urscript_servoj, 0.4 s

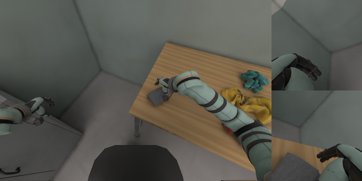R joints 36 42 -32 128 66 -106 72, 445 -134 78, 1 -1 -100, 93 36 0, 81, tips 13 -11 103, 18 89 104, 3 90 106. L joints -45 88 26 142 46 -61 93, 334 395 92, 9 1 -100, -97 -23 -9, 34, tips 13 -16 104, 18 -63 105, 3 -62 105. Torso joints 224. Base. Head 0 48. Camera 145 1 535, 55 0 -83, 0 -100 0
servoj([0.6309, 0.7403, -0.5624, 2.2423, 1.1501, -1.8477, 1.2580]) # right
rq_move(0) # right
set_thumb([0.013, -0.011, 0.103]) # right
set_index([0.018, 0.089, 0.104]) # right
set_middle([0.003, 0.090, 0.106]) # right
servoj([-0.7897, 1.5422, 0.4612, 2.4854, 0.8018, -1.0617, 1.6248]) # left
rq_move(147) # left
set_thumb([0.013, -0.016, 0.104]) # left
set_index([0.018, -0.063, 0.105]) # left
set_middle([0.003, -0.062, 0.105]) # left
set_torso([0.224])
set_base([0.000, 0.000, 0.0000])
set_head([-0.0007, 0.8390])

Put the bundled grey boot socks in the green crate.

servoj([0.6161, 0.7439, -0.5587, 2.2311, 1.1422, -1.7945, 1.1955]) # right
set_middle([0.004, 0.090, 0.106]) # right
set_middle([0.003, -0.063, 0.106]) # left
set_base([0.000, 0.000, -0.0004])
set_head([-0.0019, 0.8389])
